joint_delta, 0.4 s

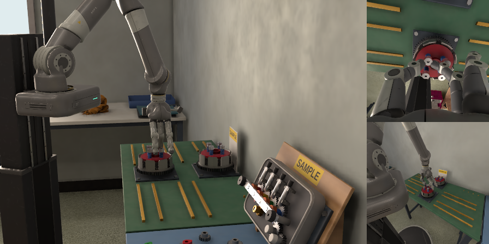R joints -63 38 -29 131 42 27 43, 371 224 123, -1 -1 -100, 54 -84 0, 11, tips 0 -18 175, 30 103 173, 0 16 177, -30 95 176. Torso joints 930. Base. Camera 1011 -1366 594, -31 93 -22, 95 32 -1

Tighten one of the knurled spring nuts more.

R389554375489617587893489t500517492i500506496m500475488r500500500 B500500500
